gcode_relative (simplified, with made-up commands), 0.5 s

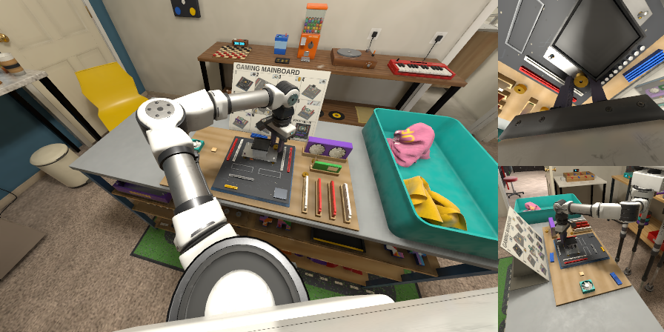R 730 -178 886, 0 1 -100, 84 54 0, 29. Base. Camera 246 -9 1370, 63 -7 -77, -11 -99 0

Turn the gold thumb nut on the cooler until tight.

G91 G1 X0.0 Y0.0 Z0.0 A0.1 B0.0 C-36.3 S18.5
